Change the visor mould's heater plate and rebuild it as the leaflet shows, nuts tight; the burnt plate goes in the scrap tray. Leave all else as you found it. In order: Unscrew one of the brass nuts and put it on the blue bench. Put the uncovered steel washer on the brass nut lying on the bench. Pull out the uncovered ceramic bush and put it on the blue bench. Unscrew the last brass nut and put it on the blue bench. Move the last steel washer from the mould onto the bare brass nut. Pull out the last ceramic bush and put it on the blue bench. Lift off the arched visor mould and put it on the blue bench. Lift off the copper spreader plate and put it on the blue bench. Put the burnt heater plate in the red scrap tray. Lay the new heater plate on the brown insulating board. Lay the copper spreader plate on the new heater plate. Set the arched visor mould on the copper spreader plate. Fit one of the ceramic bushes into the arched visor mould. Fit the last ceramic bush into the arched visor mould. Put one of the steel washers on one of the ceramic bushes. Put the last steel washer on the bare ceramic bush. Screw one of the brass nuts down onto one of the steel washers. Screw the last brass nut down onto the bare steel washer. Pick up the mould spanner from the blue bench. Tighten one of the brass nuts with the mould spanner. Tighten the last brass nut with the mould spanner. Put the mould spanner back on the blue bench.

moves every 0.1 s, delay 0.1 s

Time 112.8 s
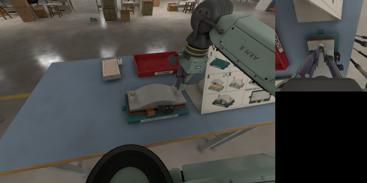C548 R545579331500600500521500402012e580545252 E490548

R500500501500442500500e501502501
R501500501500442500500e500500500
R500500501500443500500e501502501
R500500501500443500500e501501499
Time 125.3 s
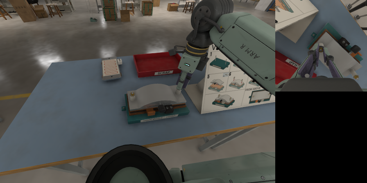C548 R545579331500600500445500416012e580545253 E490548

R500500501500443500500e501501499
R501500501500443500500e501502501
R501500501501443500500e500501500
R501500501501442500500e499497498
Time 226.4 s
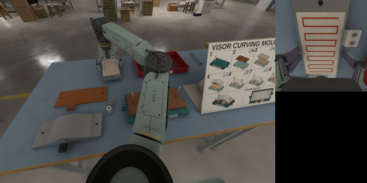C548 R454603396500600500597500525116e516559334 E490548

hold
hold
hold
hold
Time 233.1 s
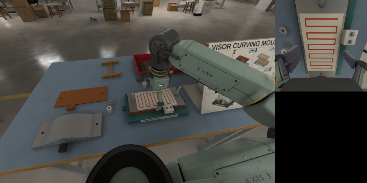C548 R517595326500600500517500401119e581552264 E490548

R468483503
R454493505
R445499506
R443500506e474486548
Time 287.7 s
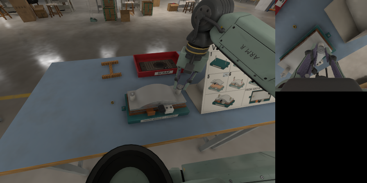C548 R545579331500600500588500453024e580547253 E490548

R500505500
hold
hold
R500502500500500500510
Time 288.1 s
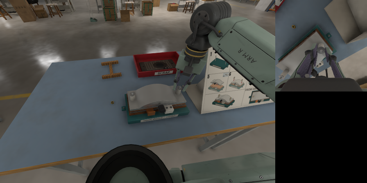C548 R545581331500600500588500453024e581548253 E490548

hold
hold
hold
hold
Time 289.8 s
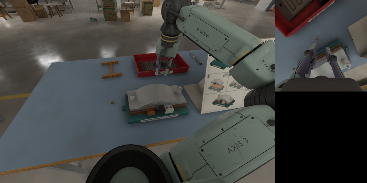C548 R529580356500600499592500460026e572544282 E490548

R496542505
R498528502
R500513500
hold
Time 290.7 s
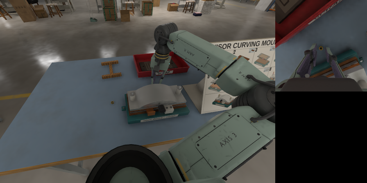C548 R526600361500600500592500461026e574552285 E490548

hold
R500501500500493500496
R500503500500484500500
R500506499500474500500
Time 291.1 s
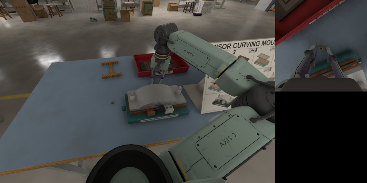C548 R526600361500600500595500468025e574552285 E490548

R500508499500470500500
R500509499500477500500
R500509500500489500478
R500506500500497500500
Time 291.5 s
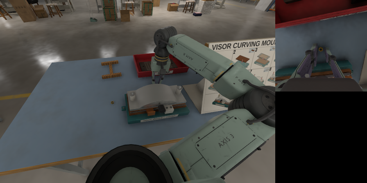C548 R526603360500600500600500501021e575557286 E490548

hold
hold
hold
hold
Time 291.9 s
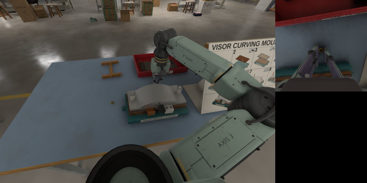C548 R526604361500600500600500502012e575558286 E490548

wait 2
R500498500
R500494500
R501481499
R502467498
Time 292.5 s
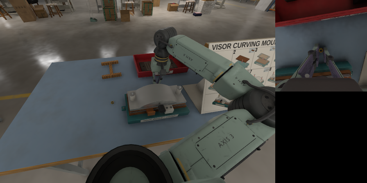C548 R526603360500600500600500502012e575557286 E490548

R504454494e496476493
R507450488e496474489
R513451480500499500500e500477481
R518456473
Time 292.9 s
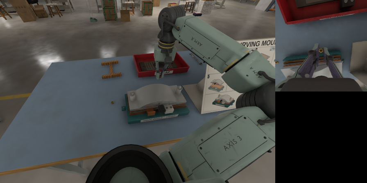C548 R528584357500600500600500502011e573549283 E490548

R524464465499499500500
R526474460499499500500
R528484457499498500500
R527494459e511505458
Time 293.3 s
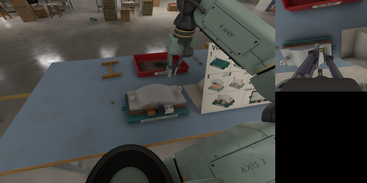C548 R537570342500600501600500504011e576544271 E490548

R520506469e507502462
R512515481e503498470
R505517492e501499483
R502514497e501501492
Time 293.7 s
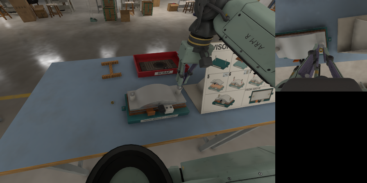C548 R545573331500600500600500505011e579545255 E490548

hold
R500503500
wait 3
R500501500
R500502501
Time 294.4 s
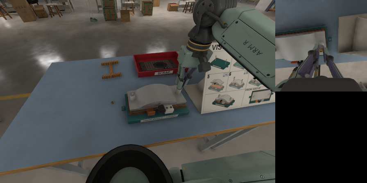C548 R545576331500600500600500505011e580545253 E490548

R500506501
R500509500
R500507500
R500503500501499500500
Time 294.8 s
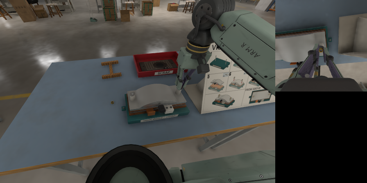C548 R545578331500600499600500505011e580546253 E490548

hold
R500501500500500500500
R500501500500504500500
R500501500500525500500
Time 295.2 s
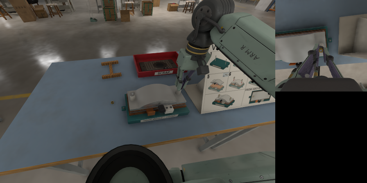C548 R545578331500600500600500506011e580547253 E490548

R500501500500547500500
R500501500499561500500e494484492
R500501500499563500500e498495498
R500501500500564500500e500500500
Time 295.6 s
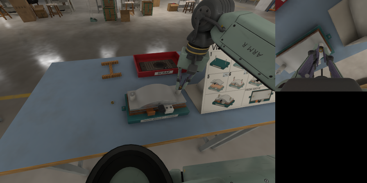C548 R545578331500600500589500454011e578542251 E490548

R500501500500563500500e500500499
R500501500500563501500e501502499
R500501500500562501500e501502500
R500501500500561500500e501502501
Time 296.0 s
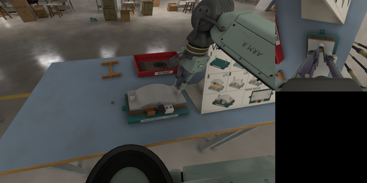C548 R545578331500600500530500405011e578541250 E490548

R500501500500559500500e501503502
R500500500500559500500e500500501
R500500501500558500500e500500501
R500499501500559500500e499498501
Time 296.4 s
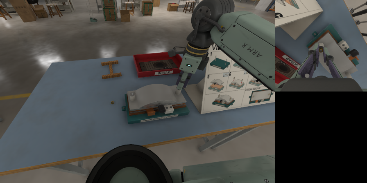C548 R545579331500600500448500415011e579542250 E490548

R500499501500557500500e500500501
R500499501500559501500e500501502
R500498501500554501500e499498500
R500498500500536500500
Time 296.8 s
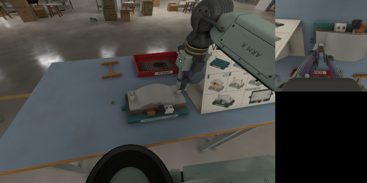C548 R545579331500600500401500489011e578542251 E490548

R500498500500515500500
hold
hold
R500498500500478500510
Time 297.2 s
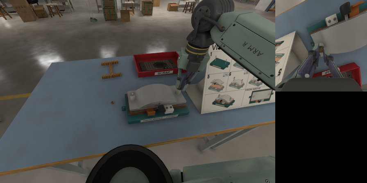C548 R545579331500600500402500521011e578541250 E490548

R500498500500456500508
R500499500500444500500e505513507
R500501500500443500500e501502501
R500501499500443500500e500501500
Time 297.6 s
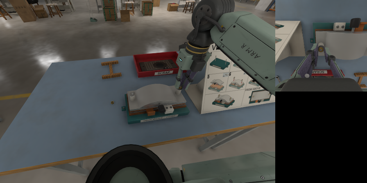C548 R545578331500600500404500473019e580546253 E490548

R500500500500443500500e500500499
R500500500501445500500e501503500
R500500500501445500500e501502500
R500501500500443500500e500500500
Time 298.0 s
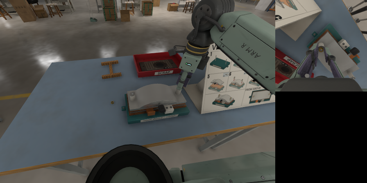C548 R545578331500600500452500412019e580546253 E490548

R501501500500443499500e499497499
R501500500500444500500e499497499
R500500500500444500500e499498499
R500500500500443500500e501502501
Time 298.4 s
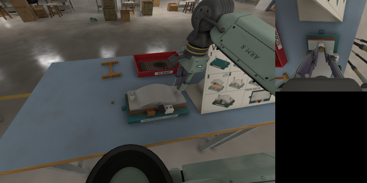C548 R545578331500600500529500404019e580546252 E490548

R500500500501442500500e500500500
R500500500500443500500e501502501
R500501500500444500500e500501501
R500500501500443500500e503509505
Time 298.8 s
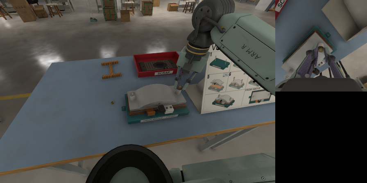C548 R545578331500600500589500454019e580546253 E490548

R501500500501448500500
R500500500501465500500
R500500500500485500500
R500500500
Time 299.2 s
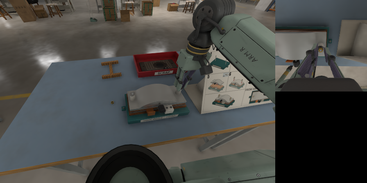C548 R545578331499600500598501521019e582551255 E490548

R500500500
R500500500500504499489
R500500500500523500500
R500500500500543500500e493478488
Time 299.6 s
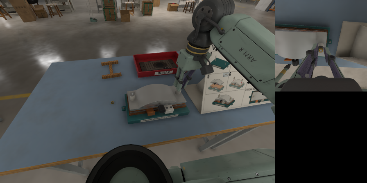C548 R545578331500600500598500522019e581551255 E490548

R500500500500554500500
R500500500500556500500e492478489
R500500500500557500500e497492496
R500500500500556500500e499497499
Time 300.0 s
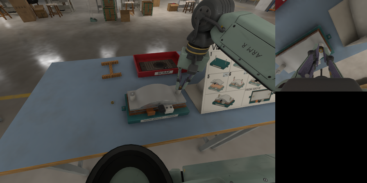C548 R545578331500600500590500456012e579542251 E490548

R499500500500557500490e500500500
R499500500500557501500e500500499
R499500500500556501500e500501501
R499500500500557501500e500500499
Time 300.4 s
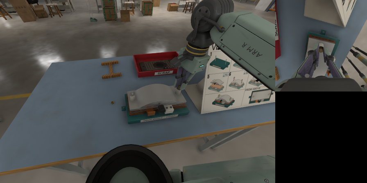C548 R545579331500600500531500405012e578542250 E490548

R499500500500558500500e500500501
R500500501500557500500e500500501
R500500501500557500500e500501501
R500500501500557500500e501502501
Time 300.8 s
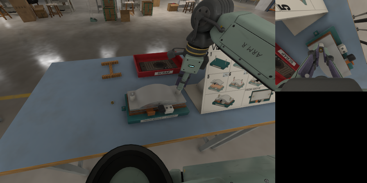C548 R545579331500600500454500411012e578542250 E490548

R500500501500557500500e500500501
R500500501500557500500e500498499
R500500501500556500500e500500500
R500500501500553500500e501503501
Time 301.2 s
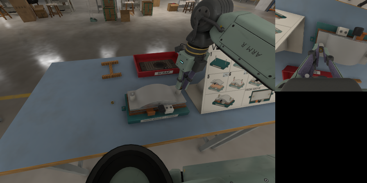C548 R545579331500600500404500471012e578542251 E490548

R500500501500534500500e502505502
R500500501500511500510
R500500500500480500507
R500500500500457500500e503507503
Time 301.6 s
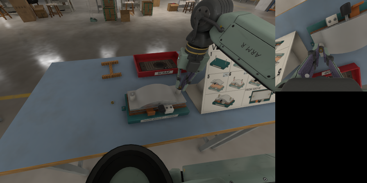C548 R545579331500600500402500520013e579543251 E490548

R500500500500446500500e502505501
R500500499500445500500e500500499
R500500499500444500500e500500499
R501500500500442500500e501502500
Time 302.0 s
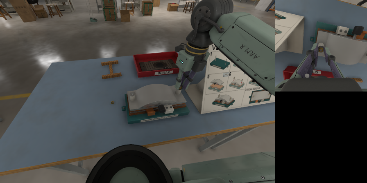C548 R545579331500600500411500455019e580545253 E490548

R500500500500444500500e500500500
R500500500500444500500e501502501
R500500500500444500500e500500500
R501500500500443500500e500500499
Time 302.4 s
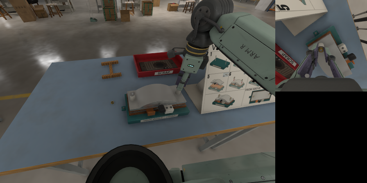C548 R545579331500600500470500404019e580546253 E490548

R501500500500443500500e501503500
R500500500500444500500e500500499
R500500500500444500500e499496498
R500500500500444500500e500499499
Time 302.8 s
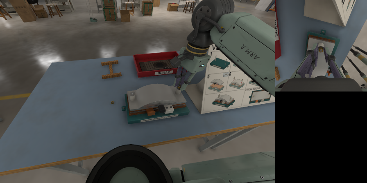C548 R545578331500600500548500412019e580546253 E490548

R500500500500444500500e500499499
R500501501500443500500e502506503
R500500500501443500500e503510506
R500500500501446500500e502507504
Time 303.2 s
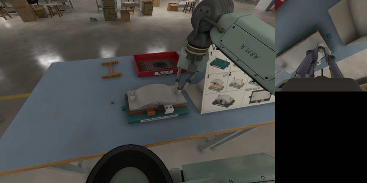C548 R545579331500600500596500472019e580546253 E490548

R500500501500465500500
hold
R500500500500498500500
hold
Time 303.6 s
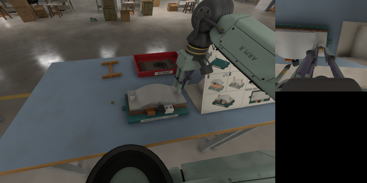C548 R545579331500600500597500523019e581548254 E490548

R500500500500504500489
R500500500500522500500e496488494
R500500500500542500500
R500499499500555500500e492479489
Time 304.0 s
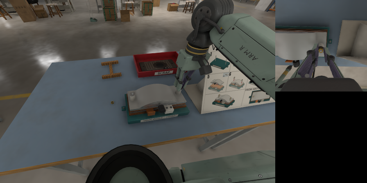C548 R545579331500600500599500512014e580547253 E490548

R499499499500557500500e496490495
R499499500500556500500e499498500
R499499500500557500500e500500500
R499499500500557501500e500499499
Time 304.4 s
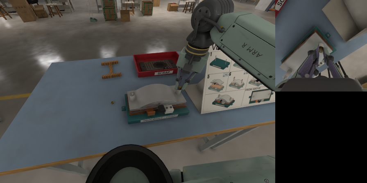C548 R545579331501600500579500439012e578542250 E490548

R499499500500557501500e500500500
R499499500500556501500e501502501
R499499500500556500500e500501501
R499499501500556500500e501502501
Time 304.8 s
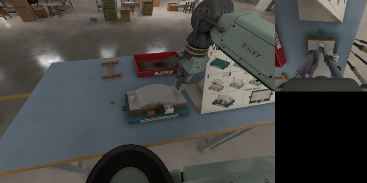C548 R545579331500600500521500402012e578542250 E490548

R499499501500558500500e500500500
R500499501500556500500e500500500
R500499501500556500500e499498499
R500499501500557500500e501501500
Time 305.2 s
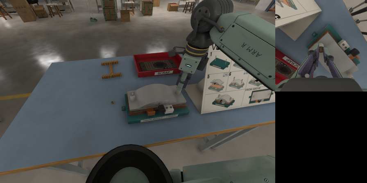C548 R545579331500600499437500422012e578542251 E490548

R500499501500558500500e500500500
R500499501500556500492e500500500
R500499501500553500500e500500500
R500499501500534500500
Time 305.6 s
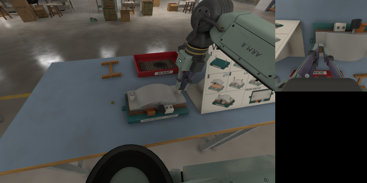C548 R545579331500600499400500491012e578542251 E490548

R500499500500510500510
R500499500501481500508
R500500500501458500500e505514506
R501501500500446500500e504511506
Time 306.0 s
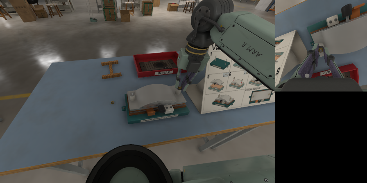C548 R545579331500600500401500510018e579543251 E490548

R500500500500444499500e501502502
R500500500500444499500e501501501
R500500499500443500500e500501500
R500500500500443500500e500500499
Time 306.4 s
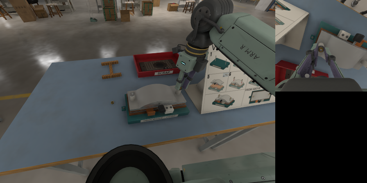C548 R545579331500600500416500446020e580546252 E490548

R501500500500444500500e501502500
R501500500500443500500e500499499
R500500500500443500500e501502500
R500500500500444500500e500500500
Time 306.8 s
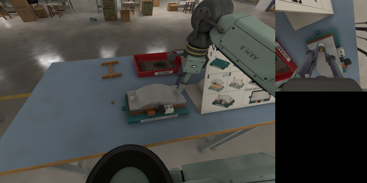C548 R545579331500600500491500400020e580546253 E490548

R500500500500443500500e500500500
R501500500500444500500e500499499
R500500500501444500500e499498498
R500500500501443500500e499497498
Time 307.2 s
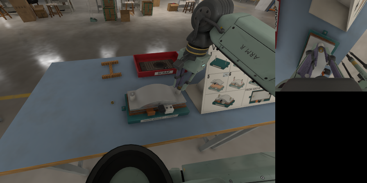C548 R545579331500600500564500423020e580546253 E490548

R500500500500443500500e501502501
R500499501500443500500
R500500501500447500500e504514508
R500501501500466500500
